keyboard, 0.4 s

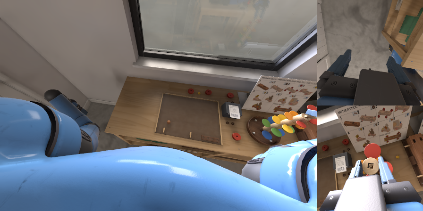R 825 508 227, 17 74 65, 96 1 -27, 42. L -605 732 340, 0 100 0, 99 0 -15, 94. Base. Camera 1650, 0 88 48, 100 0 0

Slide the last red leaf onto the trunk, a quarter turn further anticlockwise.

R> f17 x10
